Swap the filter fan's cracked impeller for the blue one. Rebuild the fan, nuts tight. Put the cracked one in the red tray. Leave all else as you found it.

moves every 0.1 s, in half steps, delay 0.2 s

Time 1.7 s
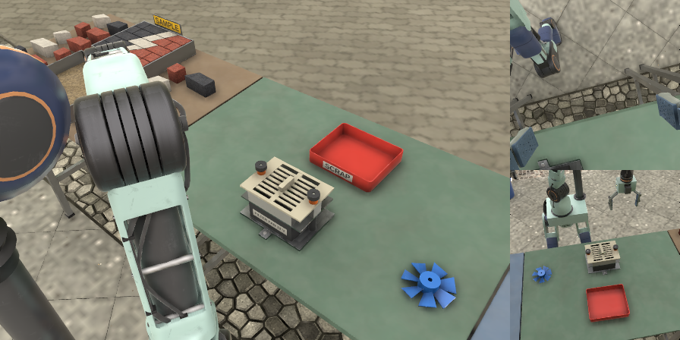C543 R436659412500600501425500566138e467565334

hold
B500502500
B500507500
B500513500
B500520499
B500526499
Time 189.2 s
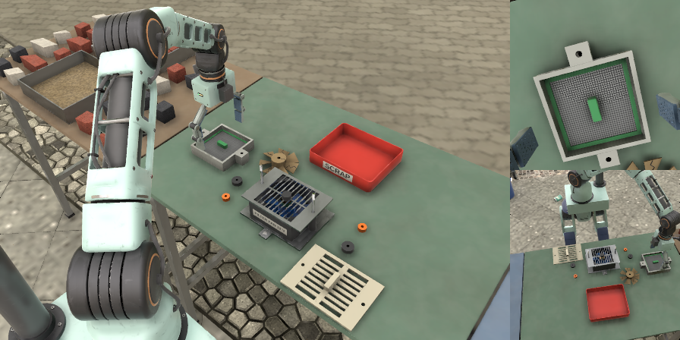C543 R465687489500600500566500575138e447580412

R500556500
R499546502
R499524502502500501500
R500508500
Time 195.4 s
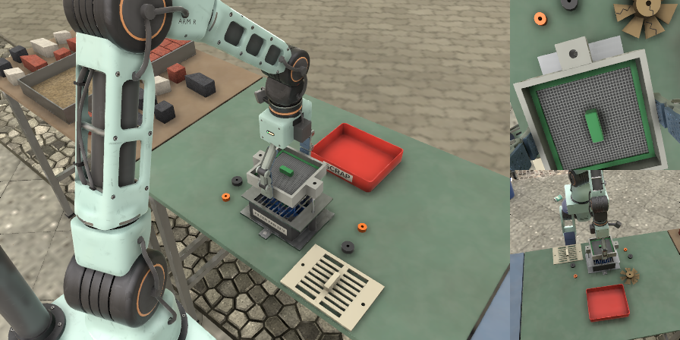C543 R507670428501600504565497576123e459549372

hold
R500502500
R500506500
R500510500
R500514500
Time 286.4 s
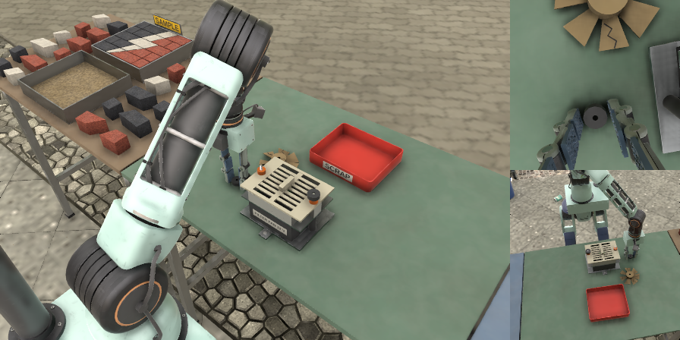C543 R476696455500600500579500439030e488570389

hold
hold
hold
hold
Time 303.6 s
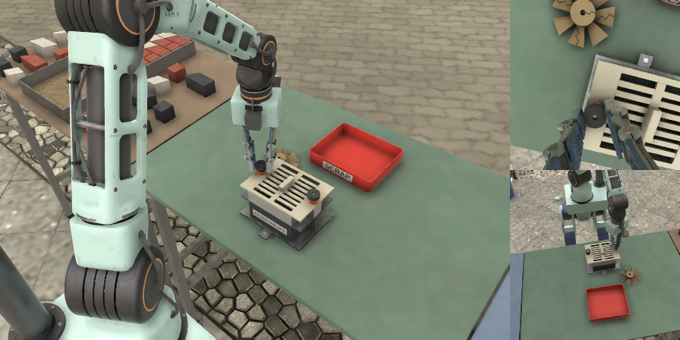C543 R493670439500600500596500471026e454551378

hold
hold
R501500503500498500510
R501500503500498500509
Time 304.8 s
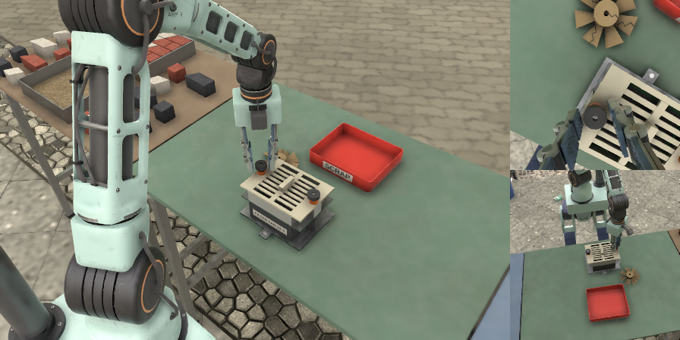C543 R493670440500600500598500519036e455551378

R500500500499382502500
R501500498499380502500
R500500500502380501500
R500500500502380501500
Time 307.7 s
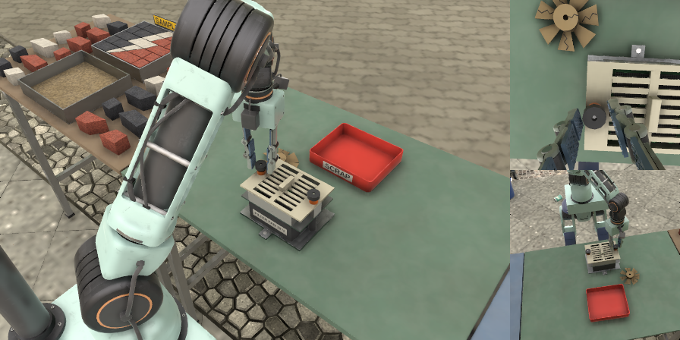C543 R493670440500600500592500461036e488556364

hold
hold
hold
hold
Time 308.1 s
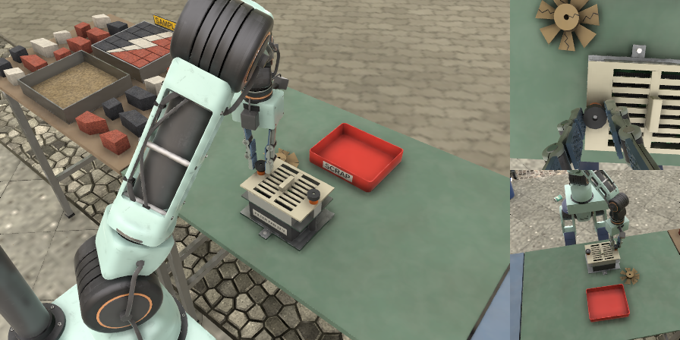C543 R492670440500600500592500461027e488556364

R501500498500528500500
R501500498500574500500
R501500498500608500500
R501500498498620499500
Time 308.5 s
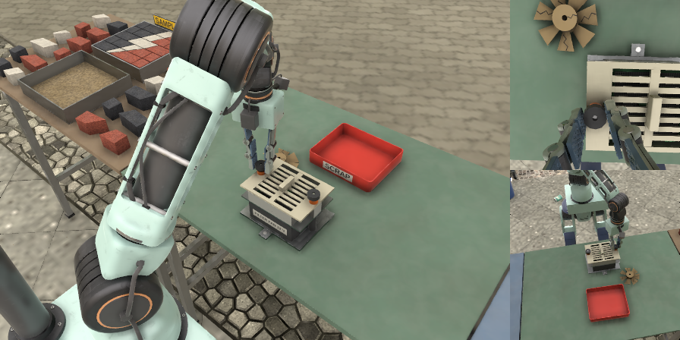C543 R492670440500600500589500454026e487556364

R500500500498622499500
R500500500498620499500
R500500500498618499500
R500500500498618499500
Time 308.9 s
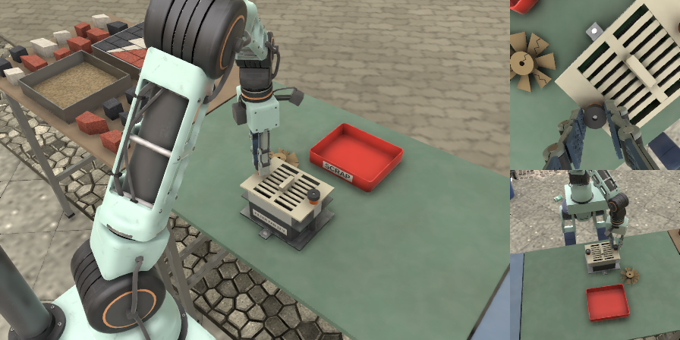C543 R493670440500600500524500403026e480553367

R500500500498618499500
R500500500497620501500
R500500500497620501500
R500500500497620501500
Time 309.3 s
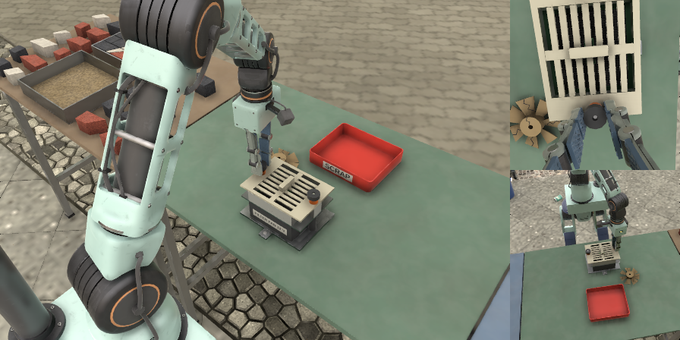C543 R493670440500600501439501420026e474551369

R499500502497618501500
R499500502499618502500
R499500502500618500500
R501500503500620500500
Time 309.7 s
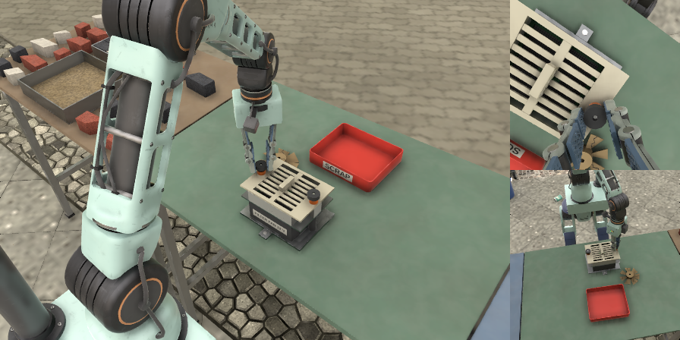C543 R493670440500600500400500498026e469551371

R502500501500620500500
R502500501500620500500
R501500503500620500500
R501500503500620500500
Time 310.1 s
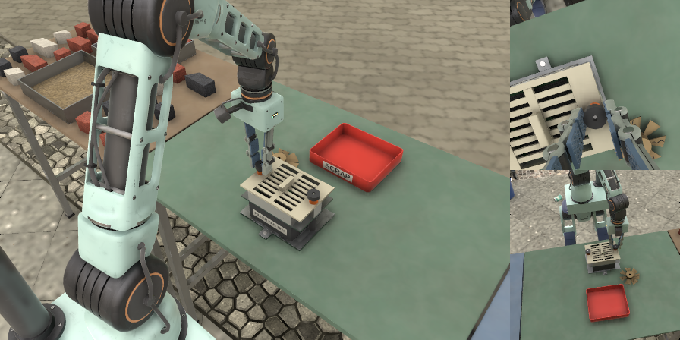C543 R493670440500600500436500577026e465551373

R501500503498620499500
R501500503498620499500
R500500500498620499500
R500500500498618499500
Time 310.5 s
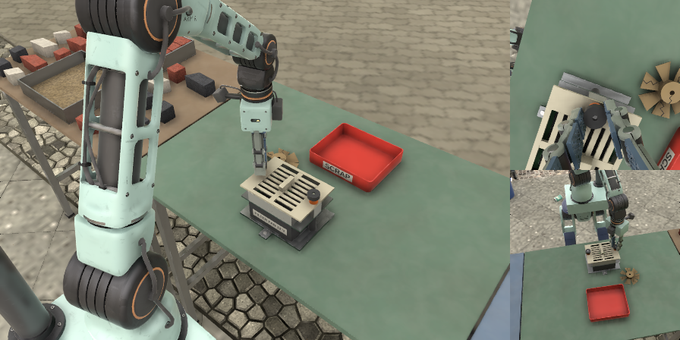C543 R493670440500600500520500598026e461550375

R499500502498618499500
R499500502498620499500
R499500502500620500500
R499500502500620500500
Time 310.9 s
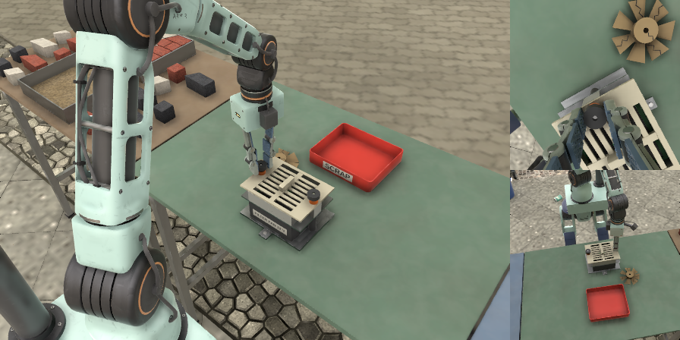C543 R493670440500600500589500546026e457551377

R499498502500592500500e491502505
R499498502500546500500
hold
hold
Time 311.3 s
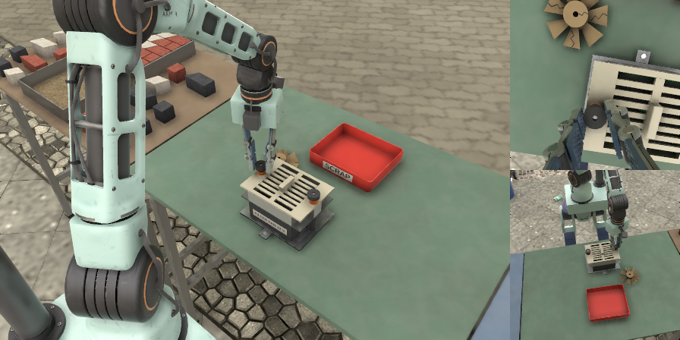C543 R493670440500600500594500466026e453551379

R499498502500500500510
R499498502500498500509
R499498502500498500500
hold
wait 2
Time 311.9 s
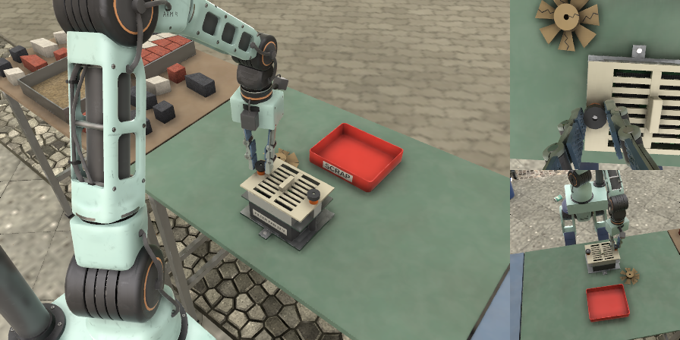C543 R493670440500600500592500461026e453551379

R501502498500492500500
R501502498500452500500
R500500500500410500500
R500500500500390500500
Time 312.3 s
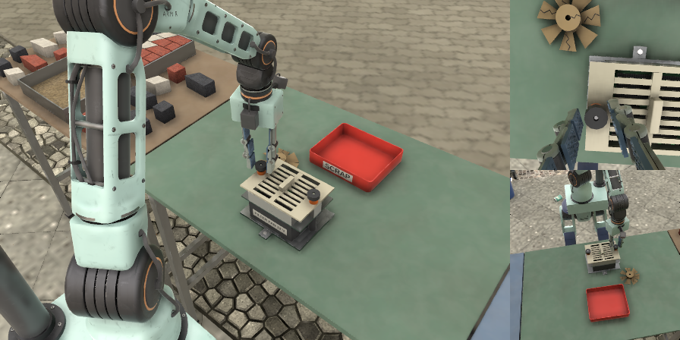C543 R493670440500600500593500463036e453551379

R500500500500386500500
R501500498500384500500
R501500498500384500500
R500500500500386500500
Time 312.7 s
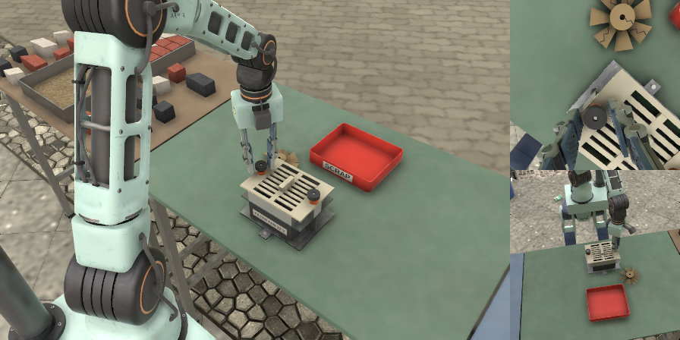C543 R492670440500600500593500536036e457551377

R500500500499386502500
R500500500499388502500
R500500500502386501500
R500500500502386501500
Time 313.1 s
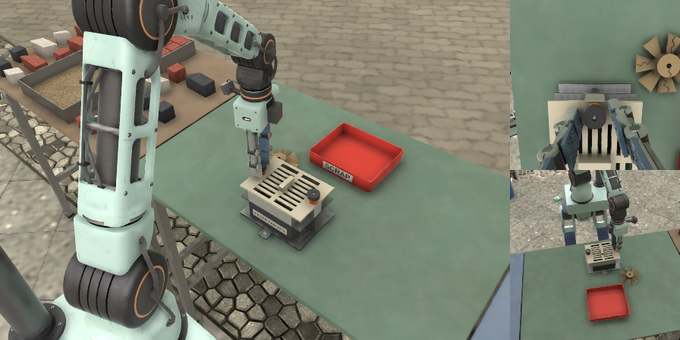C543 R493670440500600500533500594036e461551376

R501500498500384500500
R500500500500386500500
R500500500500386500500
R500500500499384502500
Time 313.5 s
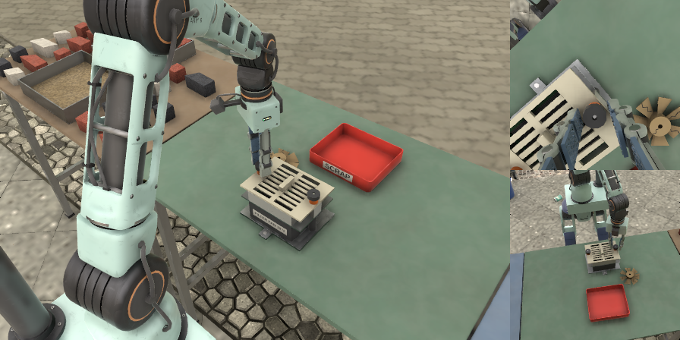C543 R493670440500600500450500587036e464551374

R500500500499386502500
R500500500502388501500
R501500498502386501500
R501502498500384500500
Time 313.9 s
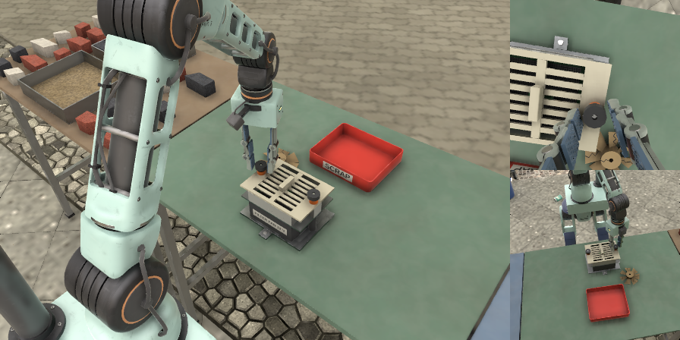C543 R493670440500600499402500518036e468551372

R500502500500386500500
R499500502500386500500
R500500500502386501500
R500500500502386501500
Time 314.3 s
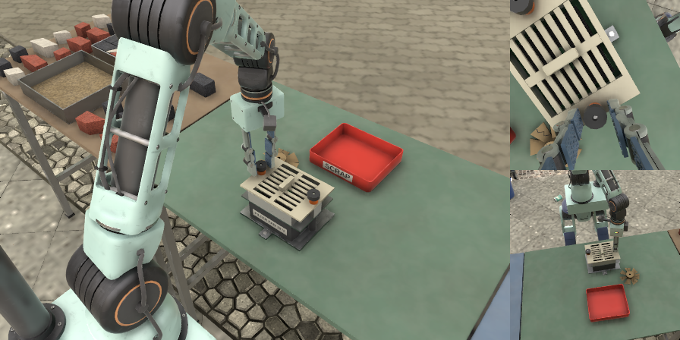C543 R493670440500600500422500438036e473551370

R501500498500386500500
R501500498500386500500
R502500501500386500500e536510487
R502500501502386501500
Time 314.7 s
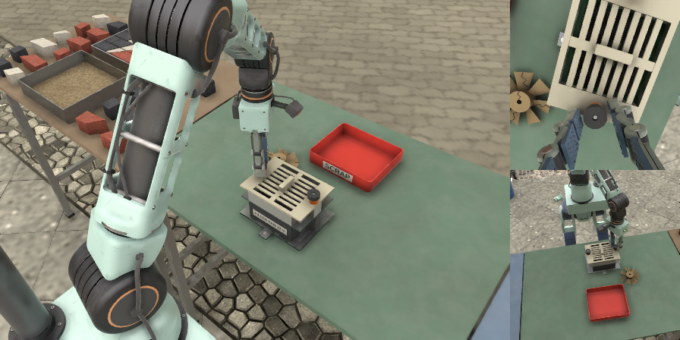C543 R493670440500600500496500400036e477553368

R500500500502386501500
R499500497500388500500
R500500500500394500500
R502500501500432500500
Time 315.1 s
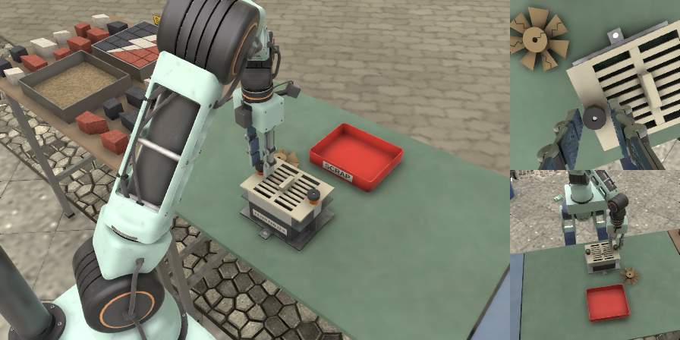C543 R493670440500600500573500432036e485555365

R500500500
hold
hold
R500500500499500502482
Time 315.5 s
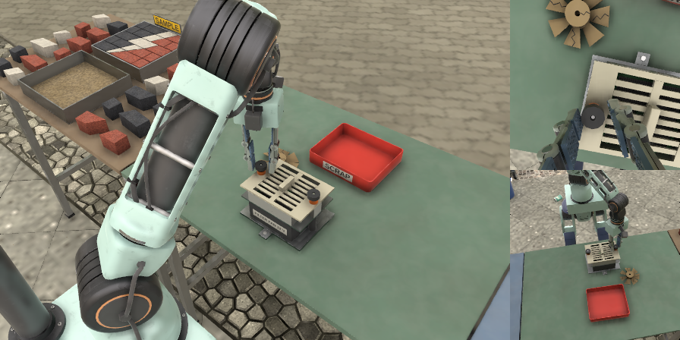C543 R493670440501600500597499477036e489557363

R500500500
hold
hold
hold
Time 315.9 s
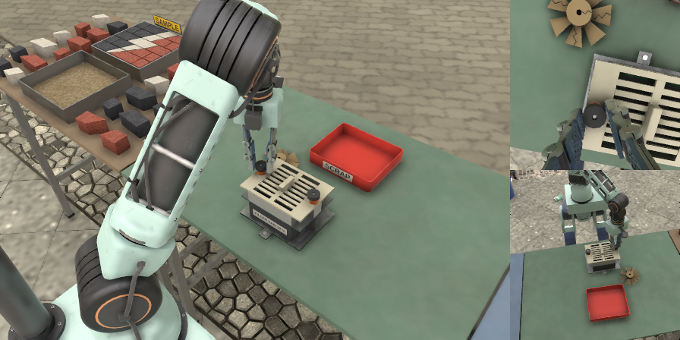C543 R492670440500600500597500477027e490557364

hold
R502500501501508498500
R502500501501548498500
R502502501501590498500
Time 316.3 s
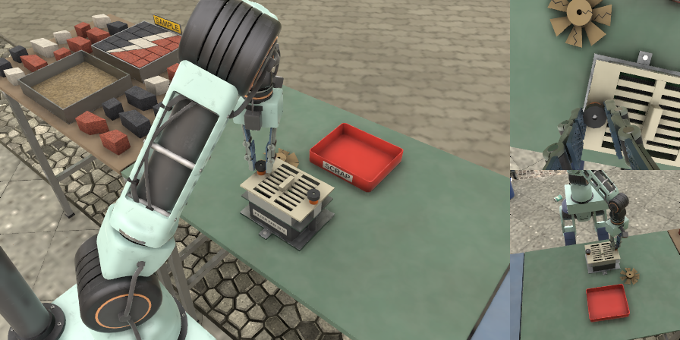C543 R492670440500600500597500477026e490557364

R502500501500612500500
R502500501498616499500
R502500501498614499500
R502500501499616497500
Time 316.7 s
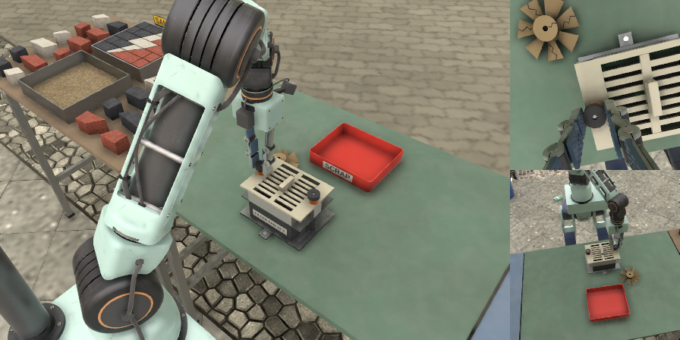C543 R492670440499600500570501429026e485555365

R502500501499616497500
R502500501498614499500
R502500501498614499500
R502500501498614499500
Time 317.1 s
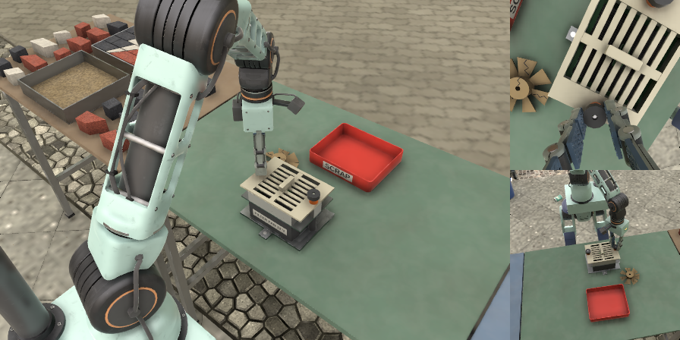C543 R492670440500600501491501400026e478552368

R502500501498614499500
R502500501498614499500
R502500501497614501500
R500500500497614501500
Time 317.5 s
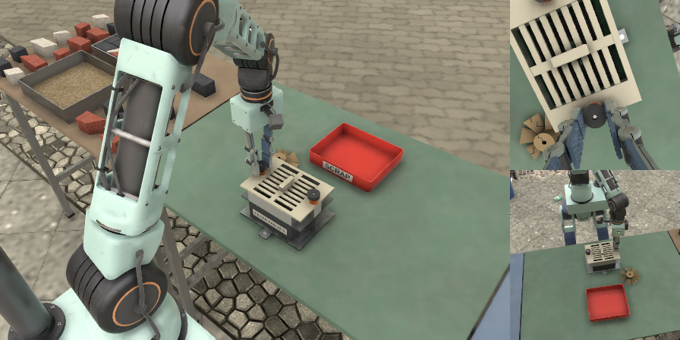C543 R492670440500600501419501441026e472551370

R500500500500614500500
R500500500500614500500
R500500500500614500500
R500500500500614500500
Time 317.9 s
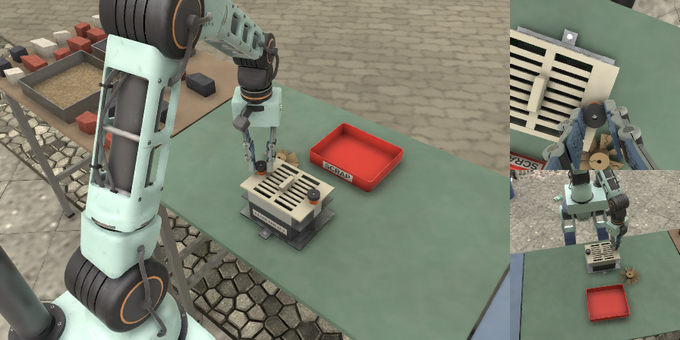C543 R493670440500600500403500523026e468551372

R500500500500612500500
R500500500498614499500
R500500500498614499500
R499500502500614500500
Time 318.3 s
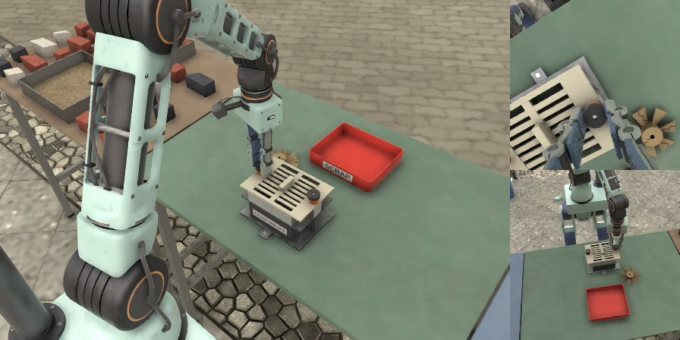C543 R493670440500600500453500588026e464550374

R499500502500614500500
R499500502500614500500
R499500502500612500500
R499500502500614500500
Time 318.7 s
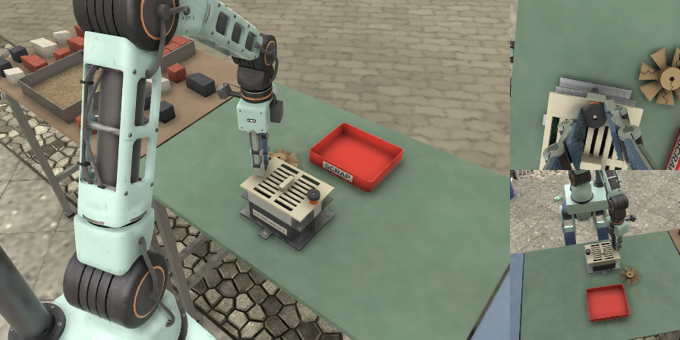C543 R493670440500600500536500593026e460550376

R499500502500614500500
R499500502499610502500
R499500502499588502500
R499500502500566500500
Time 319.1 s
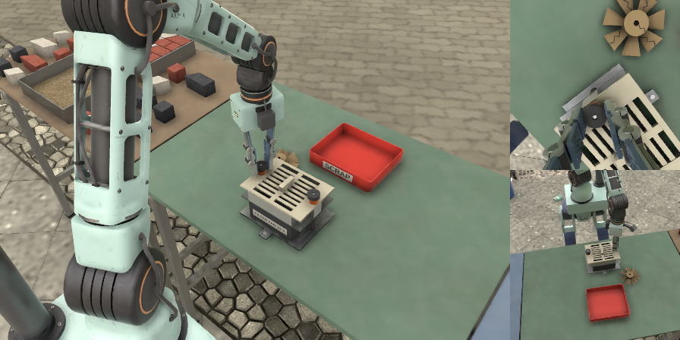C543 R493670439500600500594500534026e456551377

R499500502500554500500
R499500502500548500500
R501500503500538500500
R501500503500526500500
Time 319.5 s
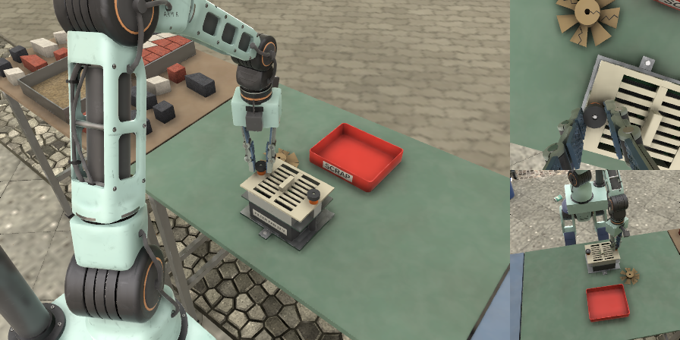C543 R493670439500600500598500481026e453551379

R500500500500494500500
hold
hold
hold
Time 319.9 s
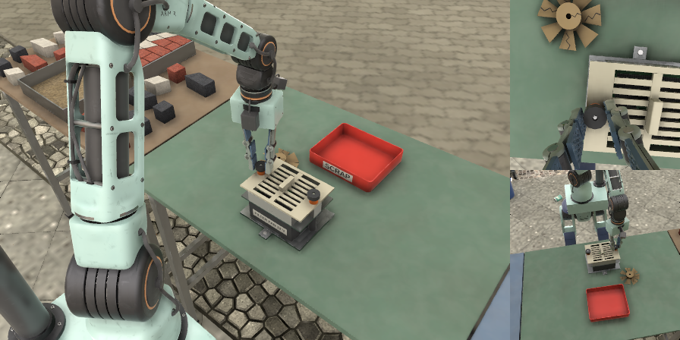C543 R493670440500600500594500466027e453551380

hold
R498500499500498500516
R500496500500496500500
R501472503500486500500
R503450508500476500517
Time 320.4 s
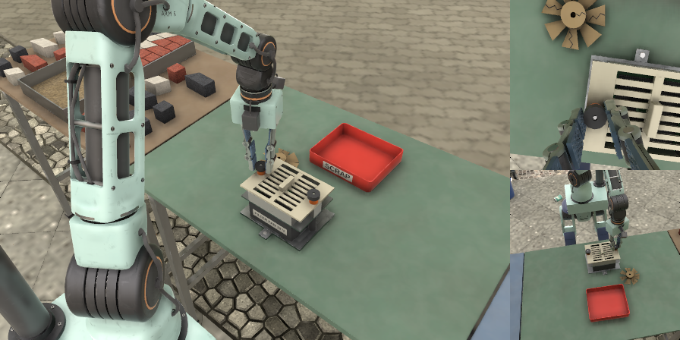C543 R493670439500600500595500469029e453551379

R507446525500470500500
R515462547499466502500
R524496577499464502500
R529528597500464500500
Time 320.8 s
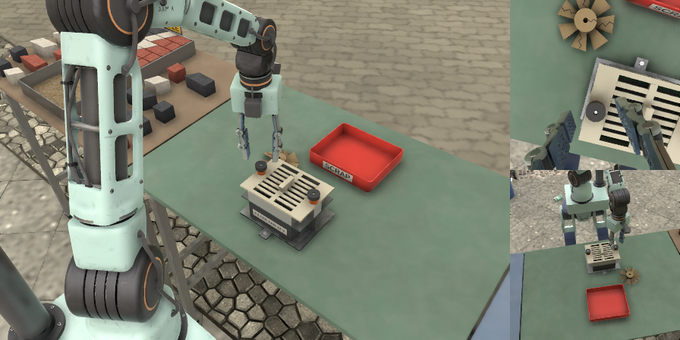C543 R493662442501600501599500484056e453550377

R530558599500464500500
R529578592500464500500
R521588569503464499500
R514586545503466499500
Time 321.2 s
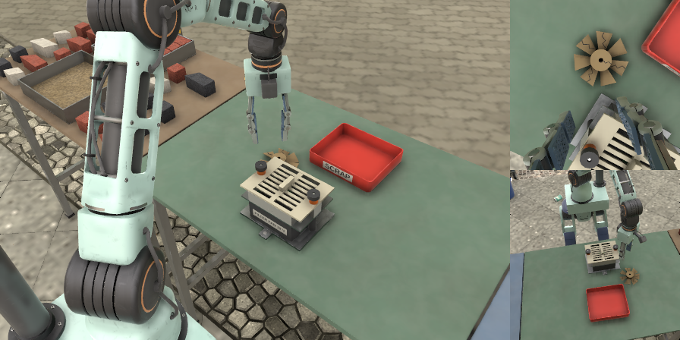C543 R499666461500600499599500511056e459560393

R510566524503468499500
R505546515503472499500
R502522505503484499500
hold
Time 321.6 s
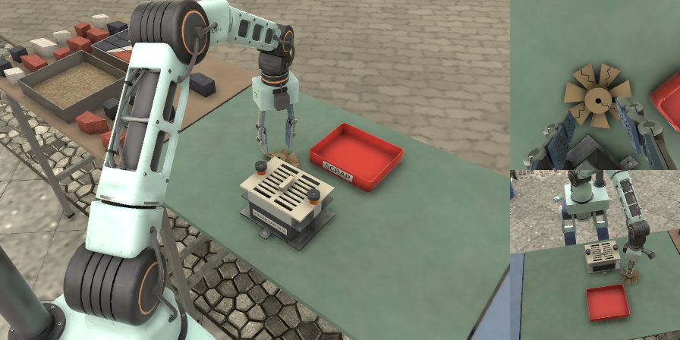C543 R503683472500600499593501536056e465573404

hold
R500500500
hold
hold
